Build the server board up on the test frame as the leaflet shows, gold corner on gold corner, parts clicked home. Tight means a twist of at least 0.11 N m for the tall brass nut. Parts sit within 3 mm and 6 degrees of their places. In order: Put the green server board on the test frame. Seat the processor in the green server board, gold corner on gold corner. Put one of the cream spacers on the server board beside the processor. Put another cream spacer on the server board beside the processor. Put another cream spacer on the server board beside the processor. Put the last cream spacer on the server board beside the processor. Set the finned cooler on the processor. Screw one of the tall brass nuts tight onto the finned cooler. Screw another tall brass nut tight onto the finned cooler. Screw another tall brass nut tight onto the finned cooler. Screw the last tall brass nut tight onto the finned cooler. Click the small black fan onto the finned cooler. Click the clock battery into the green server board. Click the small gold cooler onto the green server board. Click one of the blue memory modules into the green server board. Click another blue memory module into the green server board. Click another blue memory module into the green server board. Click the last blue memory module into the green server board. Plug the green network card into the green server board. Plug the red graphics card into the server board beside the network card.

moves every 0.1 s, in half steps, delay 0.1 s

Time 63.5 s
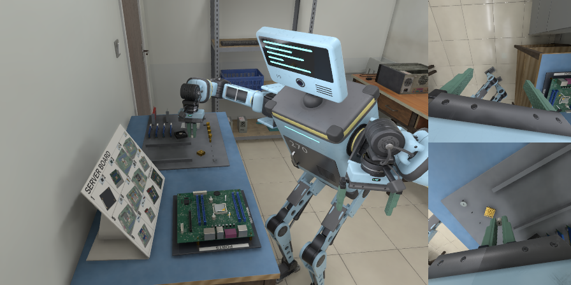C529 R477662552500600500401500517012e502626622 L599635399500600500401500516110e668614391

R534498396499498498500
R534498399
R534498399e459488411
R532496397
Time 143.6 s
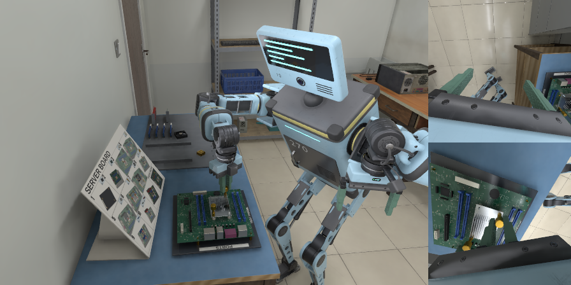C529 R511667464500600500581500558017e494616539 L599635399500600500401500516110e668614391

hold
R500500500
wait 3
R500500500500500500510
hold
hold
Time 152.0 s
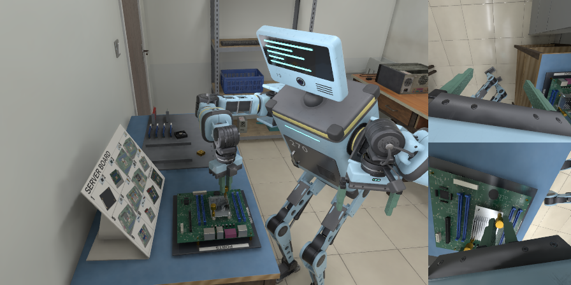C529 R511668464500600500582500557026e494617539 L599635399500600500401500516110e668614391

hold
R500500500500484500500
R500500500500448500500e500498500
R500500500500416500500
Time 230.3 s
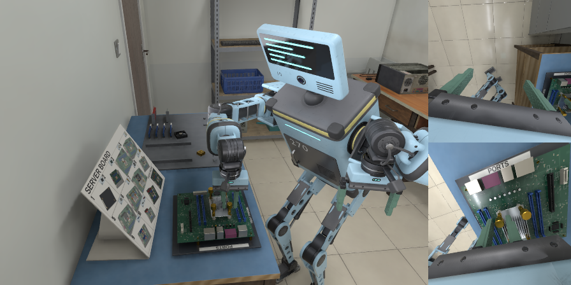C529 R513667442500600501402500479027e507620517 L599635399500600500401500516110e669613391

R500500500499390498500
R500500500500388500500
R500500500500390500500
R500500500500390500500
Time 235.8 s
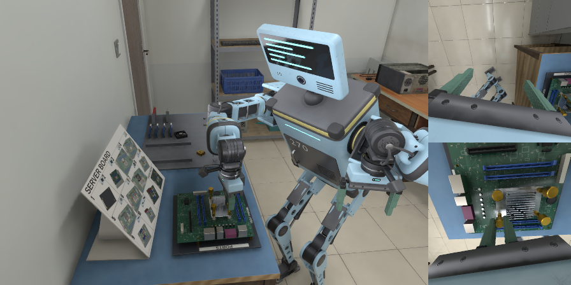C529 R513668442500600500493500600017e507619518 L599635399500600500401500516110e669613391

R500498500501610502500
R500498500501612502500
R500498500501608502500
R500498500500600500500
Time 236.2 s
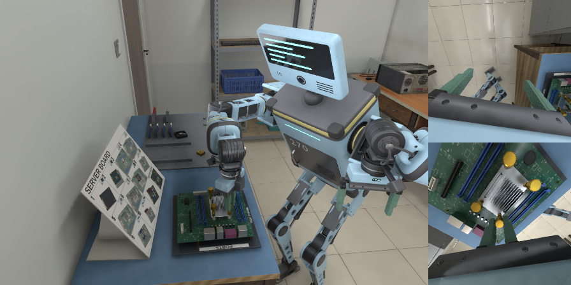C529 R513668442500600500569500573017e507618518 L599635399500600500401500516110e669613391

R500498500500574500500
R500498500500536500500
hold
hold
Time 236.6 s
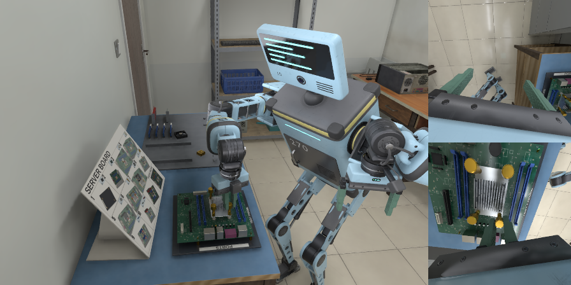C529 R513668442500600500589500546017e507618518 L599635399500600500401500516110e669613391

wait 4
R500496500
hold
hold
R500496500500500500510
hold
hold
hold
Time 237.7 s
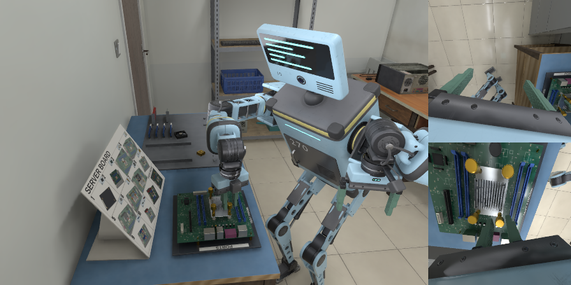C529 R513667442500600500589500546027e507617518 L599635399500600500401500516110e669613391

R500502500502482499500
R500502500500450500500
R500500500500422500500
R500500500500404500500
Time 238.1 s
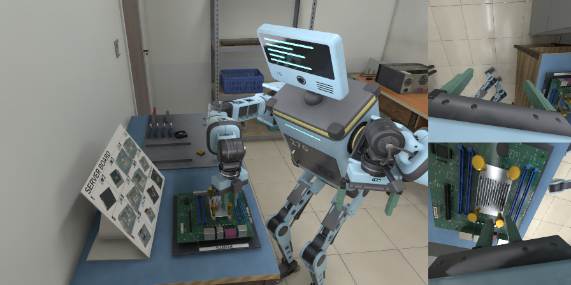C529 R513667442500600500575500566027e507618518 L599635399500600500401500516110e669613391

R500500500500392500500
R501502502500390500500
R500500500500390500500
R500500500500390500500
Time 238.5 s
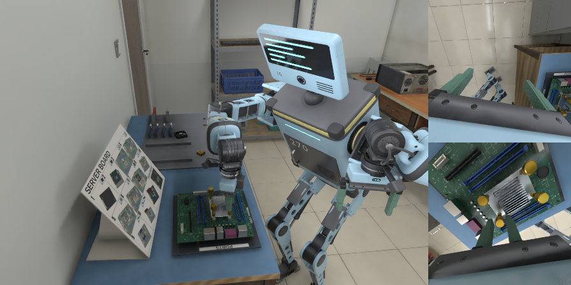C529 R513667442500600500514500599027e507619518 L599635399500600500401500516110e669613391

R500500500499390498500
R500500500499388498500
R500500500500390500500
R500500500500390500500
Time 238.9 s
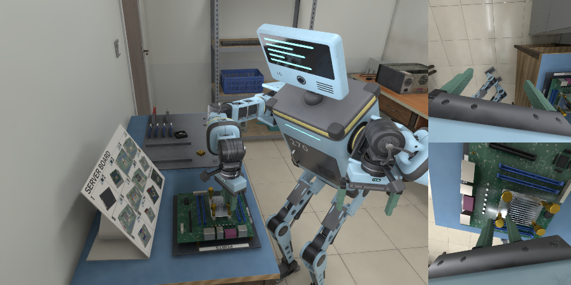C529 R513667442500600500429500570027e507620518 L599635399500600500401500516110e669613391

R500500500500388500500
R500500500500390500500
R500500500500390500500
R500500500500388500500
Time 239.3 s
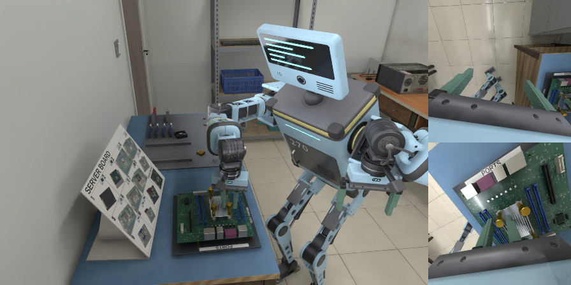C529 R513667442500600500400500494027e507620517 L599635399500600500401500516110e669613391

R500500500499390498500
R500500500500390497500
R500500500500390500500
R500500500500390500500
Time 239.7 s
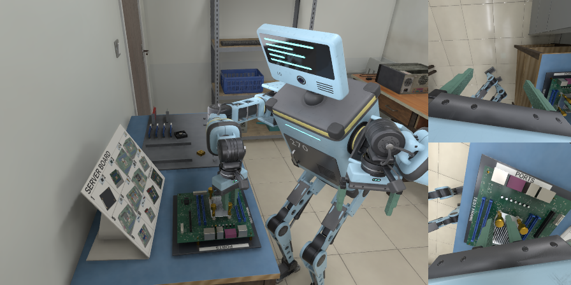C529 R513667442500600501437501423027e507621517 L599635399500600500401500516110e669613391

R500500500500388500500
R500500500499390498500
R500500500499398498500
R500500500500410500500
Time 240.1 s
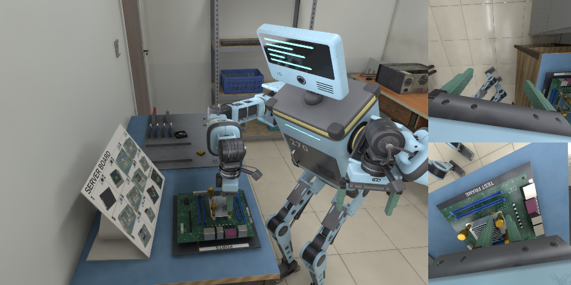C529 R513667442500600500515500401027e507621518 L599635399500600500401500516110e669613391

R502500499500436500500
R500500500500470500500
hold
hold
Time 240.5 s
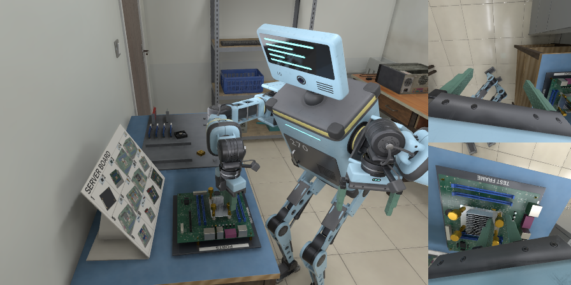C529 R513667442500600500551500414027e507621518 L599635399500600500401500516110e669613391

hold
hold
hold
R500502500
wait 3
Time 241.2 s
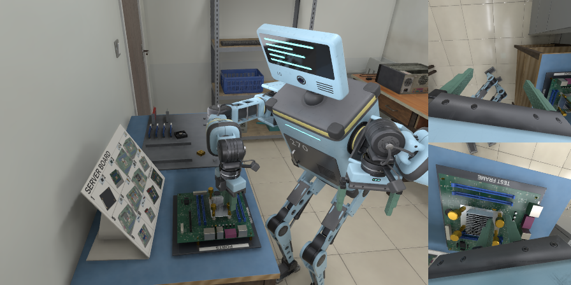C529 R513668442500600500550500414027e507621518 L599635399500600500401500516110e669613391

R500500500500500500474
hold
hold
hold
R500500500500514500500
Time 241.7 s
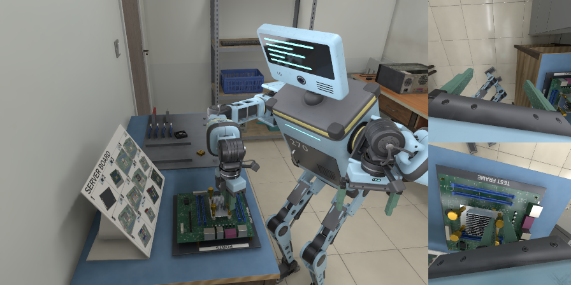C529 R513668442500600500550500414017e507621518 L599635399500600500401500516110e669613391

R500500500500540500500
R500500500500570500500
R500500500501594502500
R500500500501604502500
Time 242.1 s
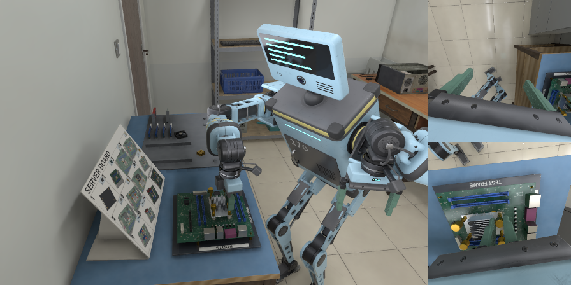C529 R513668442500600500504500400017e507621518 L599635399500600500401500516110e669613391

R500500500500608500500e500488500
R500500500500610500500
R500500500501612502500
R500500500501610502500
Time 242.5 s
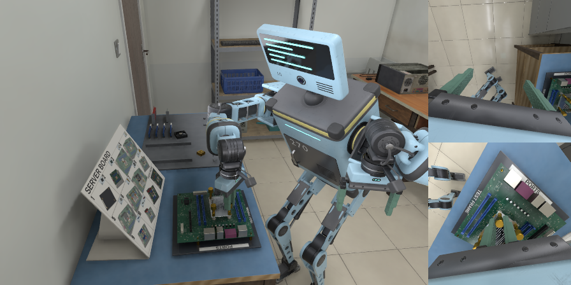C529 R513668442500600500429500430017e507620518 L599635399500600500401500516110e669613391

R500500500500610500500
R500500500500612500500
R500500500500610500500
R500500500500610500500
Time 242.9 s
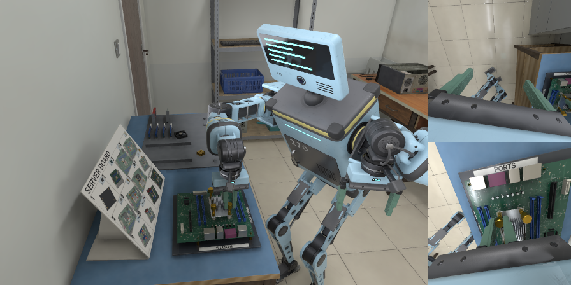C529 R513668442500600500400500505017e507619518 L599635399500600500401500516110e669613391

R500500500501610502500
R500500500501610502500
R500500500500610500500
R500500500500612500500
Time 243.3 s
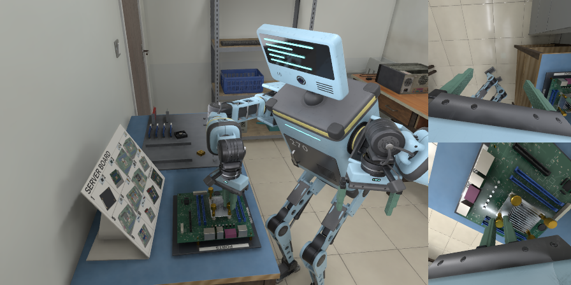C529 R513668442500600500436500577017e507619518 L599635399500600500401500516110e669613391

R500500500501610502500
R500500500501610502500
R500500500500612500500
R500500500500600500500
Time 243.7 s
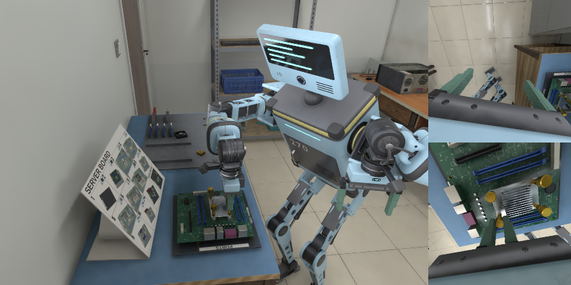C529 R513668442500600500515500599017e507618518 L599635399500600500401500516110e669613391

R500500500500582500500
R500498500500556500500
R500498500502526499500
hold
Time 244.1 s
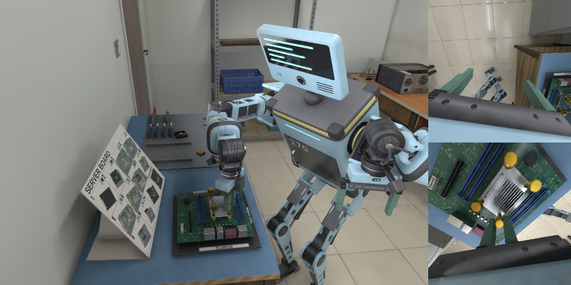C529 R513668442500600500554500584017e507618518 L599635399500600500401500516110e669613391

hold
hold
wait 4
R500498500501528502500
R500498500501550502500
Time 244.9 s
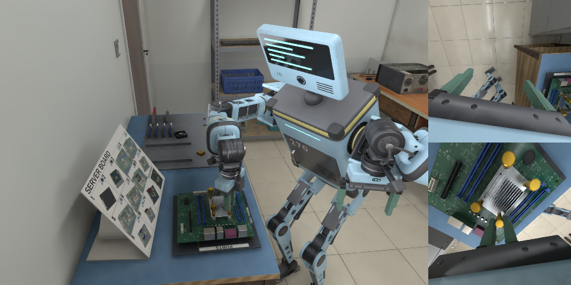C529 R513668442500600500560500580017e507618518 L599635399500600500401500516110e669613391

R500498500500538500500
hold
R500498500500504500500
hold
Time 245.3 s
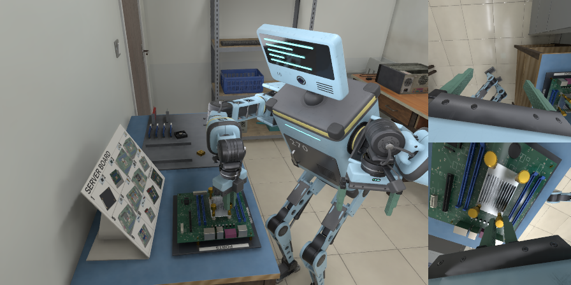C529 R513668442500600500573500569016e507618518 L599635399500600500401500516110e669613391

hold
R500498500500512500500
R500498500500522500500
R500498500500516500500
